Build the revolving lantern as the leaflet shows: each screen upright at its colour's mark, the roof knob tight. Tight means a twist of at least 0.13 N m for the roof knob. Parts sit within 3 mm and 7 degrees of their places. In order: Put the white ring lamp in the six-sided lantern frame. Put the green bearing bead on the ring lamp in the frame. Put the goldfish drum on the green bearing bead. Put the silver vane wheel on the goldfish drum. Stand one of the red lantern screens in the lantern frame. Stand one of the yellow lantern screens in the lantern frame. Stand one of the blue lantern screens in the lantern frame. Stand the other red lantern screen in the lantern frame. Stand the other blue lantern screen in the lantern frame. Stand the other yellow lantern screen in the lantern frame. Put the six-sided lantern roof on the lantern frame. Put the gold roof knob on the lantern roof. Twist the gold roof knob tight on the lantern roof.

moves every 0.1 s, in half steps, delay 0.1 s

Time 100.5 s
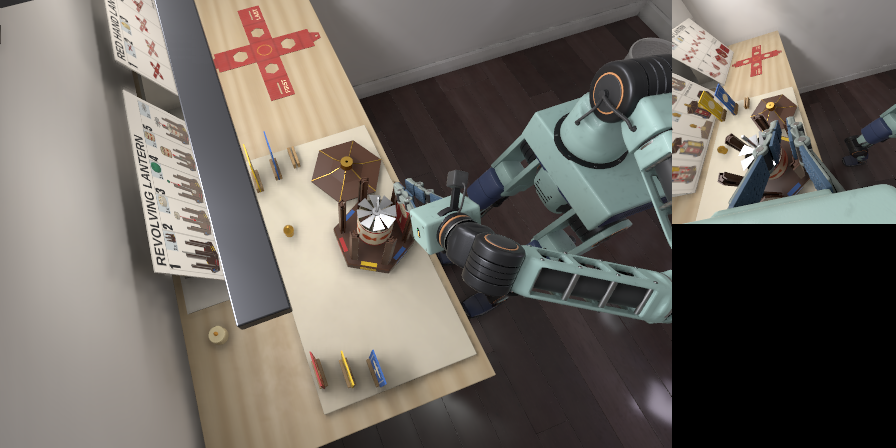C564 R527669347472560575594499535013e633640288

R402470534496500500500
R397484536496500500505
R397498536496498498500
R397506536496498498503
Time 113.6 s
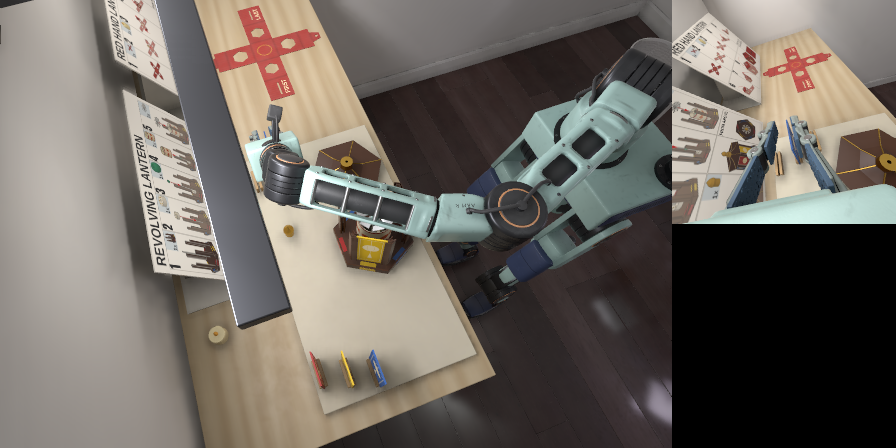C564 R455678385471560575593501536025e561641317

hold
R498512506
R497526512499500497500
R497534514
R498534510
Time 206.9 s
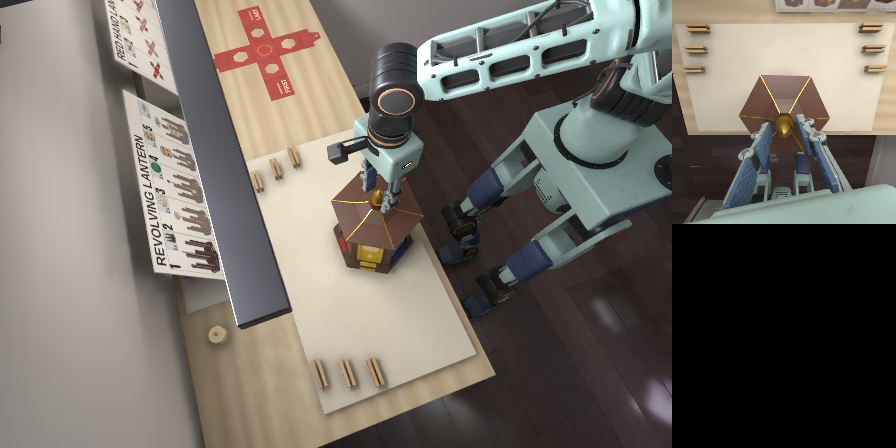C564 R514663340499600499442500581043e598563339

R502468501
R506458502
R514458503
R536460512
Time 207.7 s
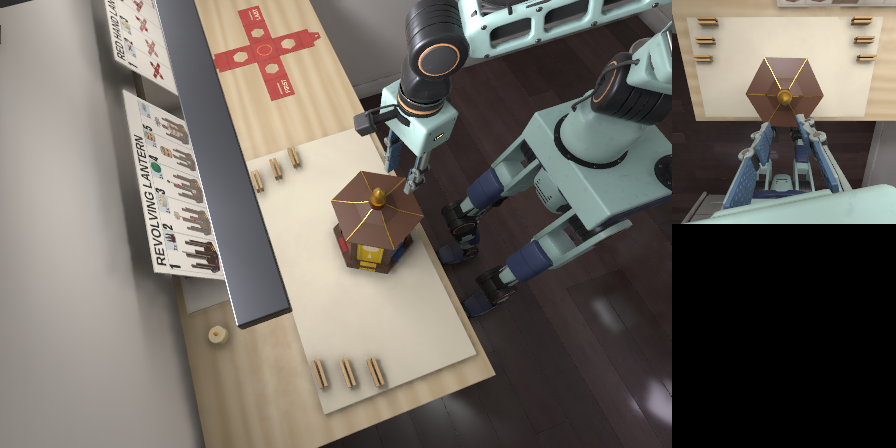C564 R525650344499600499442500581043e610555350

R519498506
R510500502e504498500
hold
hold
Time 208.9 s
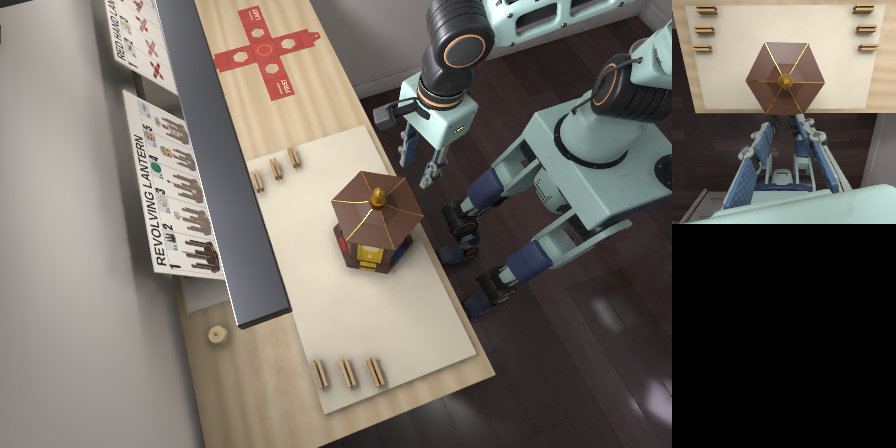C564 R531649346500600500442500581043e614552355

hold
hold
hold
hold
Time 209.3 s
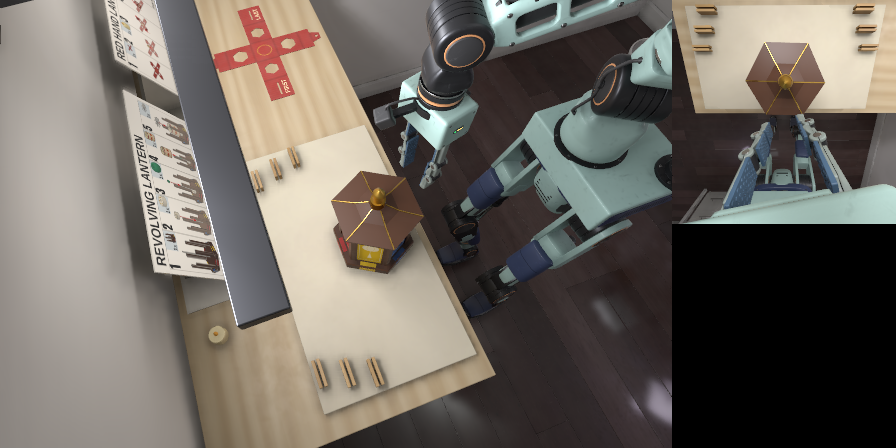C564 R531649346500600500442500581043e614552355

done
